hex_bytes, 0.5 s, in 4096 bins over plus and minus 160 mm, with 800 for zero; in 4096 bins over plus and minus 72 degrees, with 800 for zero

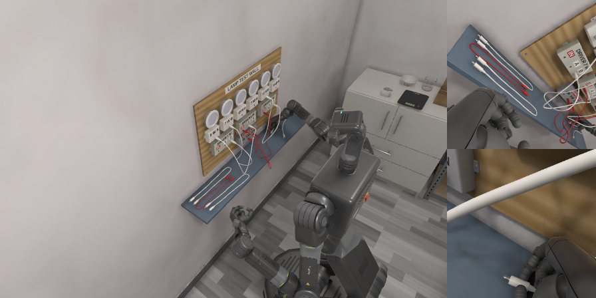R 248 1263 1506, -18 91 -38, -91 0 42, 0, tips 18 36 106, 19 56 108, 6 45 63, -10 42 56, -22 41 51. L 48 1140 837, 58 6 81, 78 -32 -53, 9, tips 18 -30 106, 17 -65 108, 6 -43 74, -10 -40 66, -21 -39 60. Base. Camera 2149, -3 68 73, 100 5 0

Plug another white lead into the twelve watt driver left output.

8387C87A3800800800FFF7EF7768637DC87C86280080A7ED8058167F6800800800801807803800800800E69800800800800800800800800800800800800800800800800800800
